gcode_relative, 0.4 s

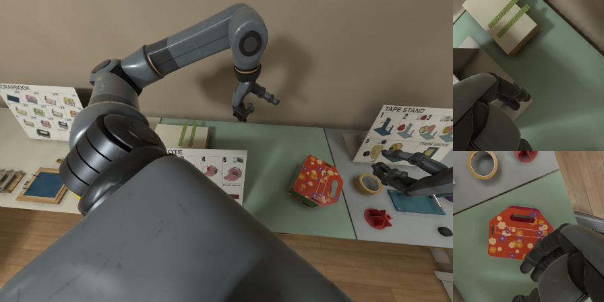R 516 -171 371, 39 81 -44, -20 -39 -90, 28, tips 17 24 123, 26 69 125, 6 69 124, -13 40 67. L 446 197 380, 35 -60 -72, 35 -63 69, 96, tips 17 13 122, 29 -106 123, 6 -107 125, -13 -40 67. Base. Head 40 60. Camera 101 43 741, 38 32 -87, 64 -77 0

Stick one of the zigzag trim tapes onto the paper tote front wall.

T1 G91 G1 X0.0 Y0.0 Z0.0 A0.0 B0.0 C0.0 S28.4
T2 G91 G1 X-14.5 Y61.9 Z-21.0 A0.0 B-3.8 C-9.5 S96.0
T2 M100 (thumb) 0.1 -2.0 0.8
T2 M100 (index) -0.4 1.8 1.5
T2 M100 (middle) 0.0 2.2 0.0
T2 M100 (ring) -0.1 0.0 -1.1
